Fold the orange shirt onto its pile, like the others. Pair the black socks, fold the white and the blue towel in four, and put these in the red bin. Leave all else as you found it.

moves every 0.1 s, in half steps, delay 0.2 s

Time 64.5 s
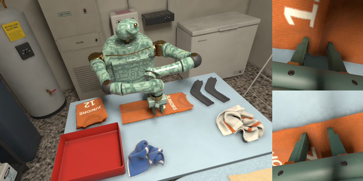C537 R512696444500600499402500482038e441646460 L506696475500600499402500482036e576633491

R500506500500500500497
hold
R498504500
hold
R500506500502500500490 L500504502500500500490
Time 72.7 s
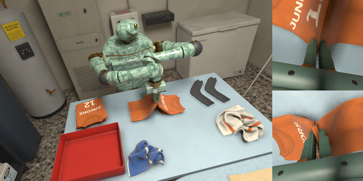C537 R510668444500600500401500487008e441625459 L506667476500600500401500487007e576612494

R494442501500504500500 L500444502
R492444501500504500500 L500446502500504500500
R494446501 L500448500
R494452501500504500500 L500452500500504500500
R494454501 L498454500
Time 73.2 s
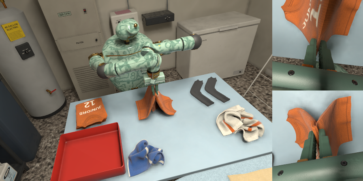C537 R509653444500600500400500491008e441615461 L506653475500600500401500490007e575603498

R492456499500506498500 L498456500500506498500
R492460499499512494500 L502460500499512492500
R490466497499520488500 L504466496499520486500e478476498
R485466494496524484500 L507468491498524484500
R483468490496526484500e464512484 L511468487498524482500e475462509
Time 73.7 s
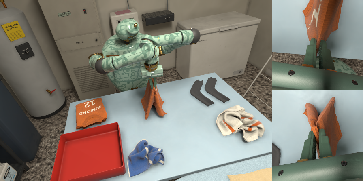C537 R507643443504600500400504500008e438609462 L506642475504600499400504499007e571595500

R483470488498524484500e466514485 L515470486498524482500e469434531
R482472486498524484500 L516472482498524484500e463416550
R482472486498524484500 L518472478496524484500e474440539
R484474486498524484500 L518472478494524485500e482472518
R488474483498526484500 L518474478496526484500e480474516
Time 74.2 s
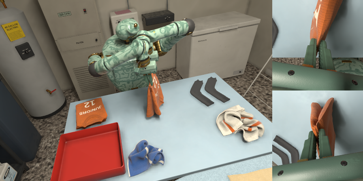C537 R503635440519598495404519522008e429612458 L510634470519598495404519521007e564581507

R490474485496524484500 L518474478498524482500e474466523
R495472488495522486500 L514472480497522486500e480474518
R497474486495520490500 L514472478495520488500e495492507
R498474484495520490500 L519472472495520490500e502502500
R498472482495518490500 L519474468495520490500
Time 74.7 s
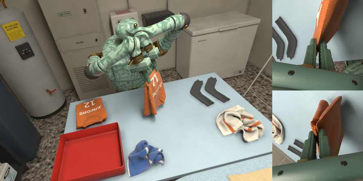C537 R501628436529595486414532540008e424613457 L514628464529595486414532539007e560575511

R498472482493518491500 L519474468493518491500
R500474482493518493500 L519472468493518491500
R500474482493520493500 L519474468493520491500
R500476482495520490500e490480505 L517476468493520493500
R500478484495518490500e492486503 L517478470493518491500
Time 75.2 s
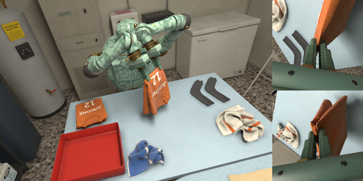C537 R501622430533591476425541552008e423611457 L520621456533591476425541552007e561577509

R499480486493518491500e496494500 L515478474493518491500
R499484488493520491500e498500498 L512484479495518490500
R499484490493518491500e494492501 L508486483495518492500
R500490496497512494500 L505492491495512494500
hold
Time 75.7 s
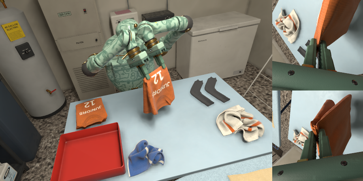C537 R501617426535587465438549561008e422609457 L523617449535587466437549561007e563580508

R500502502500500500500
hold
hold
hold
hold
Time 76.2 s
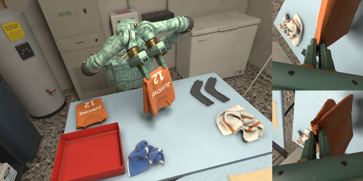C537 R501617426535586464440550562008e421608458 L524616448535587464439550562007e564580508

R500498502
hold
hold
hold
R498498502
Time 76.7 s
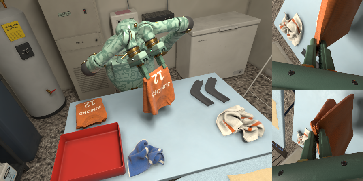C537 R501617426535587464440550562008e421608458 L524616448535587464439550561007e564580508

hold
hold
hold
hold
hold
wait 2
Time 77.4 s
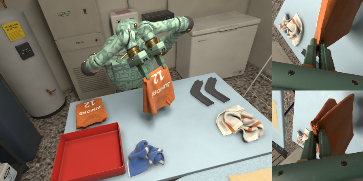C537 R501617426535587464440550562008e421608458 L524616448535587464439550561007e564580508

hold
B499496493
B497488479
B495478463
B492470448
B490464437
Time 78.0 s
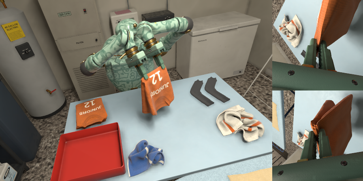C537 R493617425534587463442550564008e411608460 L517616446533587463441550564007e556580502

B489461431
B489459428
B488459428
B489462433
B491466442
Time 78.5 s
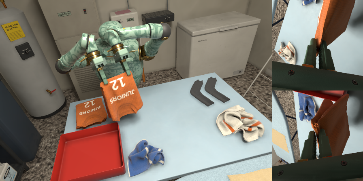C537 R436617425524587456459550576008e364608480 L464616440524587456458550576007e515580485

B494474455
B496483471
B498492487
hold
hold
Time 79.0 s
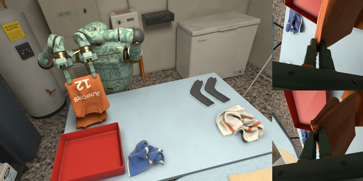C537 R397617434517586453473550582008e339608497 L427616444517586453472550582007e489580480

hold
hold
hold
hold
hold
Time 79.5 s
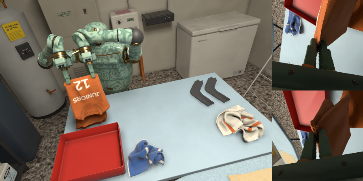C537 R397617434517586453472550582008e339608497 L428616444516587453472550582007e490580480

hold
hold
hold
hold
hold
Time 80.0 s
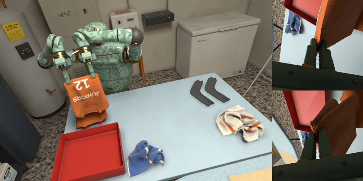C537 R397617434517587453472550582008e339608497 L428616444516587453472550582007e490580480

hold
hold
hold
hold
hold
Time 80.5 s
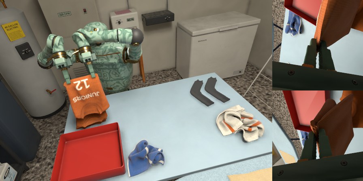C537 R397617434517587453472550582008e339608497 L428616444516587453472550582007e490580480

hold
hold
hold
hold
hold
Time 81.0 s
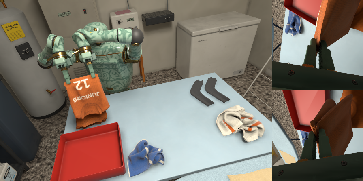C537 R397617434517587453472550582008e339608497 L428616444516587453472550582007e490580480

hold
hold
hold
hold
hold
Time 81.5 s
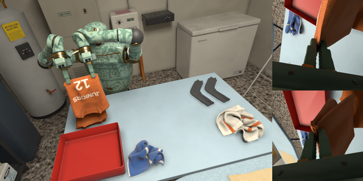C537 R397617434517587453472550582008e339608497 L428616444516587453472550582007e490580480

hold
R501502490498500500500 L501502490498500500500
R503504476496500498500 L501504476496500498500
R504508461496500498500 L504508463496500498500
R503508455496500498500 L504508457496500498500
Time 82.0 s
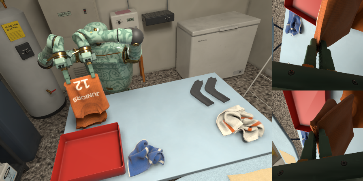C537 R398617433517586452472551582008e340609496 L428617442516586452471551581007e489581479

R505510453494500499500e519500494 L505508455496500498500
R505510453494500499500 L505510455494500499500
R505510455494500499500 L504512457494500499500
R504512459494500499500 L502512462
R503514470494500499500 L501514472496500498500
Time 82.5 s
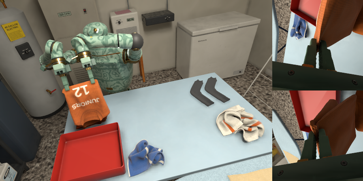C537 R399620420518584449473554579008e346610494 L429620431518584449472554579007e489587474

R500514482 L500514482494502499500
R499518494496500498500 L499518494
R500522502 L498522502
R497528506 L497528508
R497530506 L497530510
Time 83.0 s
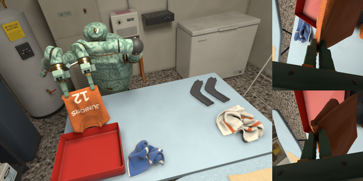C537 R399625415519582446473558577008e346614493 L429624425518582446473557577007e489591471

R497530510 L497530510
R497528512 L497528512
R494526517 L496526519
R492522523 L494522523
R491518529 L491520529
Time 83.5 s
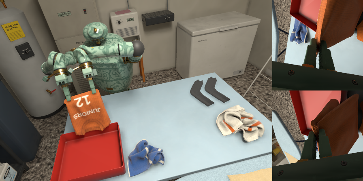C537 R399633417519582445473558577008e341620493 L428632427519582446473557577007e489593470

R490518535 L490518535
R486516540 L488518541
R486518542 L487518544e486494501
R487520544 L487518544
R485522544 L487522544
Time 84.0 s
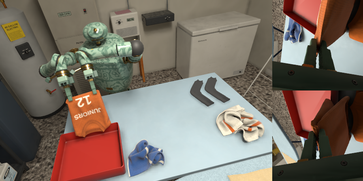C537 R396638425519581445473558577008e332625495 L426638436519582446473558577007e487592471

R485526544500500500500e460512518 L487528544
R485532544498500500500e458514521 L485532544498500498500
R485538546496500498500e456524523 L485536548496500498500
R485540546496500498500 L485538548496500498500
R486534542496500498500 L486534542496500498500
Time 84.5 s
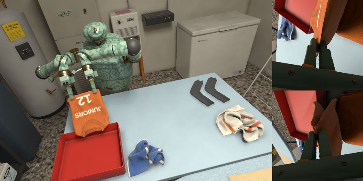C537 R392646437519581444473559576008e321630500 L422645447519581445473559576007e482590471

R489528533 L489528533496500498500
R494516519498500500500 L494516521
hold
R500500502
hold
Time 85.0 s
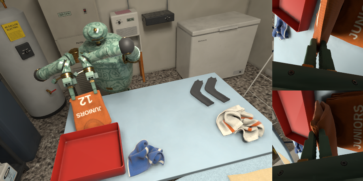C537 R389653445520579441474562574008e316635504 L419652455520579442474562574007e475589472

R500498502
hold
hold
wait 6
R497510510498500498500 L497510510498500498500
R492522523496500498500 L494522523496500498500
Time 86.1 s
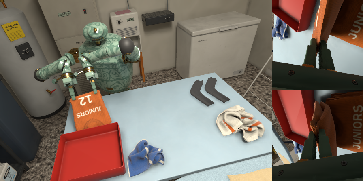C537 R389653445520579442474562574008e316635504 L419652455520579442474561575007e476589472

R487532532496500498500 L489532533496500498500
R488536535496500498500 L488536535496500498500
R488540537496500498500 L488540537496500498500e450508503
R486542538496500498500 L486542540496500498500e448510503
R486542538496500498500 L488540539496500498500
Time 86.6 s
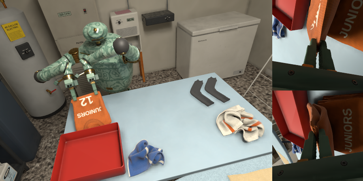C537 R386661452521576439475565572008e310642509 L416661463521576439475565572007e466589473

R488538535496500498500 L488538535496500498500
R489536533496500498500 L489534533496500498500
R489534531 L491532533496500498500
R489532531498500498500 L491532531
R491530531496500498500 L491530529498500500500
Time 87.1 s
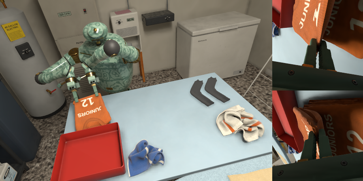C537 R383671461523574436476568570008e304650517 L413671472523573436476568569007e452590476

R491530529e481504528 L491530529498500498500
R491528525496500500500e476472523 L491526527496500498500
R494522521496500500500e475446515 L492522523
R494516517498500498500e479438510 L496518519498502500500
R495508511e487458507 L499510510
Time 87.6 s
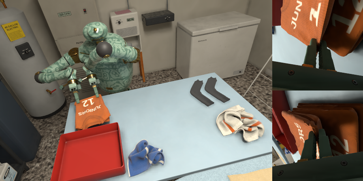C537 R381679468523571434476570567008e298647523 L410678479524571434476570567007e441593480

R499504506500500500500e494484503
R500500502
hold
hold
hold
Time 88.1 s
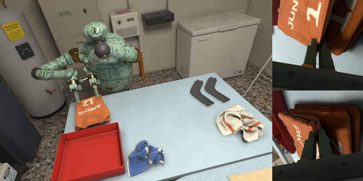C537 R380680469524571434477571567008e297642524 L410680480523571433477570567007e440594481

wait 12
R499502506504500502500 L499502506502498500500
R497504510508500503500 L495504511506498501500
R495506513508500503500 L494506515510500503500
R494506515510500503500 L494508515510500503500e508516483
R494508517510500503500 L494508517510500503500
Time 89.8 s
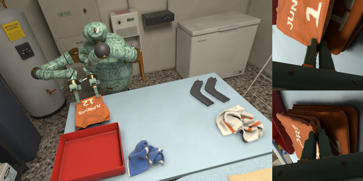C537 R379681471523574436476568570008e297641524 L409680481523573436476568569007e440595480

R494508515510500503500 L492508517511500505500
R496508515510500503500 L494508515511500505500
R495504511509500505500 L495506511510500503500
R497502506506500503500 L499502506
hold
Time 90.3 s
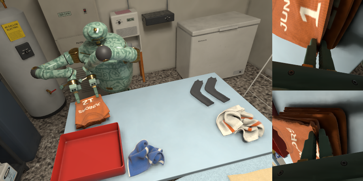C537 R378683474521580443474560575008e297639524 L408683485520580443473560575007e442598477

L500500502
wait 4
R500500500
hold
hold
hold
R500500502500500500519 L500500502500500502519
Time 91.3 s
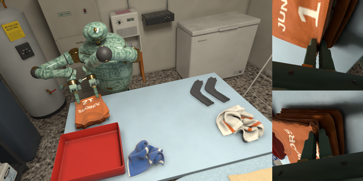C537 R377684475520581445473559576008e297639524 L407683485520581444473559576007e442598476

L500500502502502502500
R499494506504502502500 L498496504506502503500
R497488510510500503500 L499490508510500503500
R496480517513500505500 L498482516513500505500
R494476521513500505500 L494476521513500505500
R494472523513500505500 L492472523511500505500
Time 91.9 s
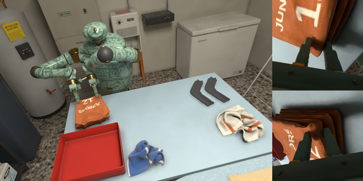C537 R377682476518584449473555579027e297637523 L407682486518584449472554579026e445598475

R494472523513500505500 L492472521512500503503
R496476519513500505500 L494476519512500503500
R496482515513500505500 L496480515511500505500
R497488508 L497488508506500503500
hold
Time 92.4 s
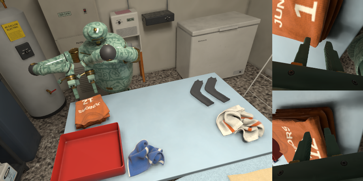C537 R375676481515590458471544585027e297631522 L405675492515590458471544585029e450596474

L500500502
R500500502
hold
hold
R502486498500500500506 L502488502500500500503
R502472496500500500510 L504476502500500500507
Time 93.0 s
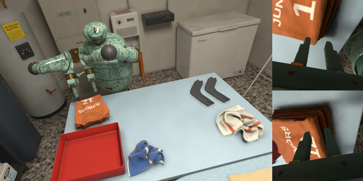C537 R375675482514591460470542586027e297630522 L405674492514591460470542586029e450596474

R504462496 L506468501e515484504
R503460494500500500504e504472498 L508466503500498500504e519484504
R503466492 L510470503
R503474492502498500500 L512478503502500500500
R507486489507486505500 L516488500508500503500
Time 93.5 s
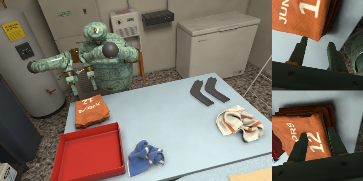C537 R375667480514591460470542586041e298625521 L406668493514591460470542586040e454591475

R512496483511474511500 L520496498515498504500
R520502476515470512500 L527502493517496506500
R527502473515468512500 L533502488519496506500
R533502470515468512500 L539502486519496508500
R537502468516468514500 L543502485519496506500
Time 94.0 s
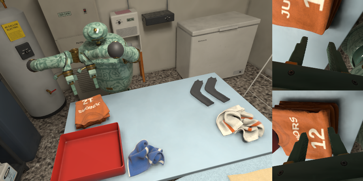C537 R378665476513595471453532582041e304621515 L412666492511595470467532589040e466594470

R539502466513468513500 L542502483519498506500
R539502466513468513500 L542502483519498506500
R539502468515468512500 L541502484519496506500e579542486
R535502472515468512500 L539502484519496506500
R530500477513468513500 L531500487519496506500
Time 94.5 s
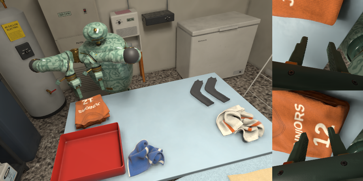C537 R388666467508599488428514567041e320616503 L422666487505599487463514592040e487604465

R522500482513470513500 L523500492517498506500
R513500491509482507500 L514500495
hold
L498498502500500500500
hold
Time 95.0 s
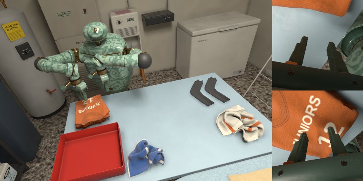C537 R394667462500600500413500550041e331612498 L429667484500600500461500592040e498610465

hold
B500504502
B500510506
B499517512
R504498500500498502500 B499524517
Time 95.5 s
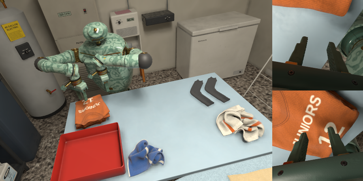C537 R395667462501600500413500550041e333612497 L430667484500600500461500592040e501610465

B499530521
B499537525
B498543529
B497548532
B497553536
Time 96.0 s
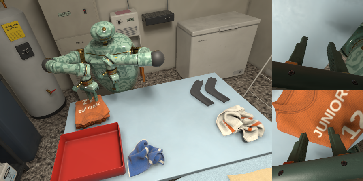C537 R419667456500600500410500543041e357612486 L452667481500600500454500589040e527610468

B497558540
R504500502 B497560542
B496564543
B496566545
B495566545
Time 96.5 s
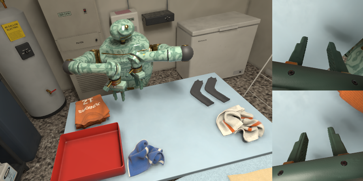C537 R465667451500600500404500530041e402612472 L495667481500600500442500581040e572610478

B495568546
B496568546
B496566546
B496563544
B496561542
